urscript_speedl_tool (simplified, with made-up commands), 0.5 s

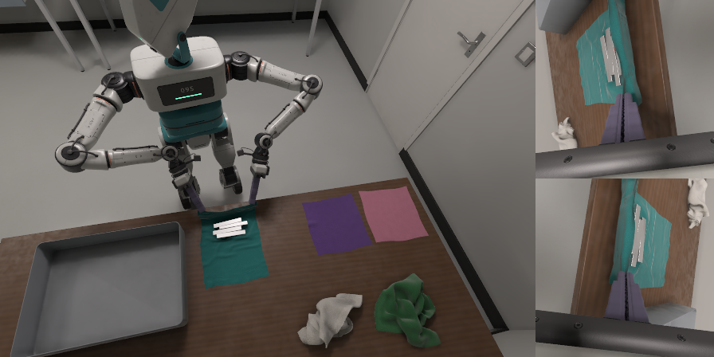R -210 1016 449, 45 68 -58, 15 -70 -70, 2. L -2 1017 492, -15 69 -71, -14 70 70, 2. Base. Camera 1888, 5 86 51, 100 -6 0

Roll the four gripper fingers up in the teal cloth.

right: speedl(in_tool([-0.014, 0.066, 0.033, 0.45, -0.18, 0.13]), a=5)
right: rq_move(249)
left: speedl(in_tool([-0.014, -0.066, 0.034, -0.46, -0.11, -0.12]), a=5)
left: rq_move(246)
set_base([0.000, 0.000, 0.000])
